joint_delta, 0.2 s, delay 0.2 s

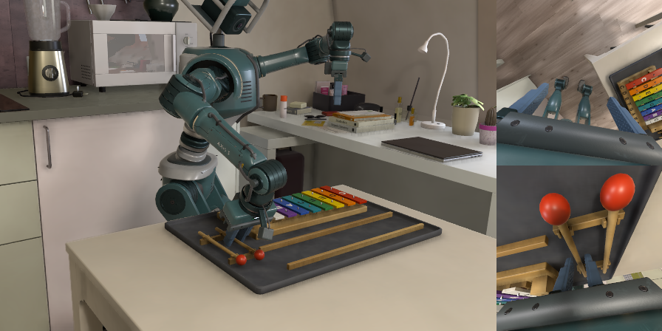R joints 34 94 -67 65 116 -96 13, 192 -616 870, -38 41 -83, -73 -68 0, 22. L joints 105 14 -80 90 -75 103 -101, 417 2 1113, 0 0 -100, 0 -100 0, 110. Torso joints 390. Base. Camera 369 -1697 1334, -13 96 -26, 99 14 2

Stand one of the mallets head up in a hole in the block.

R499503499505499503499478 B500500500
